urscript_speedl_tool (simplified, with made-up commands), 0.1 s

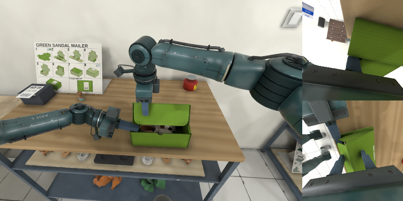R -18 324 386, 0 99 12, 5 -12 99, 51. L -59 403 351, 95 31 -5, 6 0 100, 0. Base. Head 4 38. Camera 497, 0 61 79, 100 0 0

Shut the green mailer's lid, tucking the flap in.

right: speedl(in_tool([0.001, 0.017, 0.013, -0.54, 0.03, -0.04]), a=5)
right: rq_move(139)
left: speedl(in_tool([0.000, 0.000, 0.000, 0.00, 0.00, 0.00]), a=5)
left: rq_move(254)
set_base([0.000, 0.000, 0.00])
set_head([0.00, 0.00])
